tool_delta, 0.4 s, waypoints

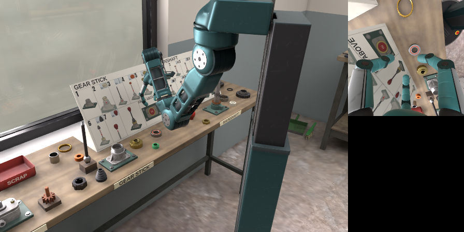R -77 586 1265, 1 100 0, -8 0 -100, 61, tips 0 -39 152, 33 19 152, -34 19 153. Base. Camera 739, 1 46 89, 100 -2 0

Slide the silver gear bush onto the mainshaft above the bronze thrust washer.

R401619503500500457501t500500500i500500500m500500500 B500500500
